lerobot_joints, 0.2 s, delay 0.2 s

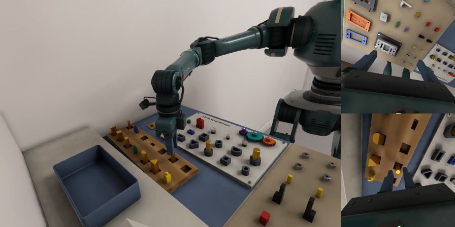R joints 80 44 -84 56 -96 86 -95, 577 -394 68, -1 -1 -100, -96 -29 1, 26. L joints 107 22 -90 74 -77 100 -126, 523 98 271, 0 0 -100, 0 -100 0, 110. Torso joints 412. Base. Camera 959 -111 420, -72 -53 -44, -56 83 -8
{"right_j1.pos": 80.4, "right_j2.pos": 44.4, "right_j3.pos": -83.9, "right_j4.pos": 56.0, "right_j5.pos": -95.7, "right_j6.pos": 86.3, "right_j7.pos": -95.3, "right_grip.pos": 24, "left_j1.pos": 106.8, "left_j2.pos": 21.5, "left_j3.pos": -90.3, "left_j4.pos": 74.1, "left_j5.pos": -76.5, "left_j6.pos": 99.8, "left_j7.pos": -126.3, "left_grip.pos": 100, "t1.pos": 412.3, "forward.pos": 0.0, "left.pos": 0.0, "turn_left.pos": 0.0}

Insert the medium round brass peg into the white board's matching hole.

{"right_j1.pos": 78.3, "right_j2.pos": 44.3, "right_j3.pos": -83.9, "right_j4.pos": 55.5, "right_j5.pos": -95.8, "right_j6.pos": 83.6, "right_j7.pos": -95.4, "right_grip.pos": 24, "left_j1.pos": 106.8, "left_j2.pos": 21.5, "left_j3.pos": -90.3, "left_j4.pos": 74.1, "left_j5.pos": -76.5, "left_j6.pos": 99.8, "left_j7.pos": -126.3, "left_grip.pos": 100, "t1.pos": 412.3, "forward.pos": -0.2, "left.pos": 0.0, "turn_left.pos": 0.0}
